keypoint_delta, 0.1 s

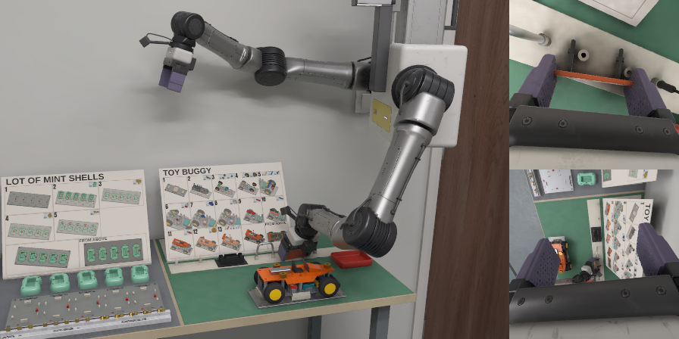R -236 163 1558, -29 95 -12, -37 0 93, 94. L 141 689 1613, -25 86 45, 88 1 48, 83. Base. Camera 1496, 1 25 97, 100 -2 0

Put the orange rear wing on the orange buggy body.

L500494500491500495509500505 B500500500
